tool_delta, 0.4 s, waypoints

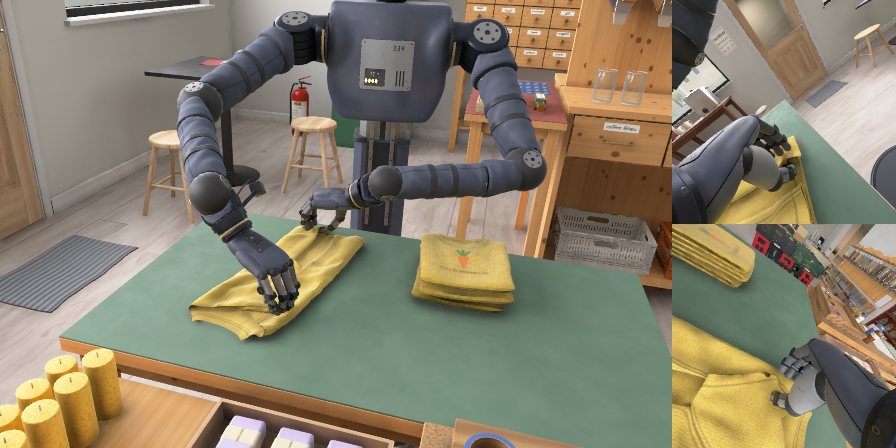R -87 547 839, 10 99 0, 85 -9 -52, 27, tips 15 26 125, 21 67 125, 4 68 125, -12 68 122, -27 70 109. L -18 554 1167, -27 94 21, 85 33 -40, 22, tips 16 -28 124, 21 -65 125, 4 -65 125, -12 -65 122, -28 -67 109. Base. Camera 583, 1 43 91, 100 -3 0

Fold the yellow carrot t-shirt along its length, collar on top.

R501510499498500500507t500497500i500504501m500504500r500504500l500504500 L500506494498500499502t500501500i500499500m500499500r500498500l500498500 B500500500
